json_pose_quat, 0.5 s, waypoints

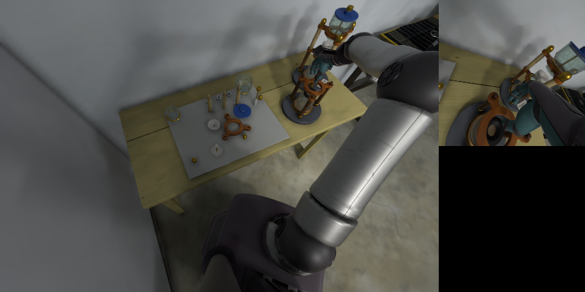R 738 13 180, -3 1 -100, 96 29 -3, 38, tips 14 21 124, 23 74 126, 6 74 125, -10 41 64, -21 39 59. Camera 2 176 749, 42 16 -89, 36 -93 0
{"arm": {"position": [0.738, 0.013, 0.180], "rotation": [0.016, -0.597, -0.802, 0.007], "gripper": 0.038, "thumb": [0.014, 0.021, 0.124], "index": [0.023, 0.074, 0.126], "middle": [0.006, 0.074, 0.125], "ring": [-0.010, 0.041, 0.064], "little": [-0.021, 0.039, 0.059]}}

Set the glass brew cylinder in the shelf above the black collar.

{"arm": {"position": [0.691, 0.092, 0.208], "rotation": [0.013, -0.505, -0.863, 0.006], "gripper": 0.068, "thumb": [0.015, 0.005, 0.124], "index": [0.023, 0.088, 0.125], "middle": [0.006, 0.088, 0.125], "ring": [-0.010, 0.040, 0.066]}}
